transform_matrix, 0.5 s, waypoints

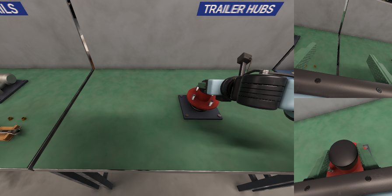R 571 -242 140, 82 1 -57, 1 -100 -1, 57. L 330 445 389, 92 -9 -38, -9 -100 2, 110. Base. Camera 207 2 428, 70 1 -71, 2 -100 0
right matrix: 0.572 0.012 0.820 0.571 0.001 -1.000 0.014 -0.242 0.820 -0.007 -0.572 0.140; gripper: 0.057
left matrix: 0.380 -0.088 0.921 0.330 -0.013 -0.996 -0.089 0.445 0.925 0.022 -0.379 0.389; gripper: 0.110
base: 0.000 0.000 0.000

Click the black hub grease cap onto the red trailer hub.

right matrix: 0.582 0.022 0.813 0.571 0.008 -1.000 0.021 -0.242 0.813 -0.006 -0.582 0.143; gripper: 0.074
left matrix: 0.379 -0.088 0.921 0.330 -0.013 -0.996 -0.090 0.445 0.925 0.022 -0.379 0.389
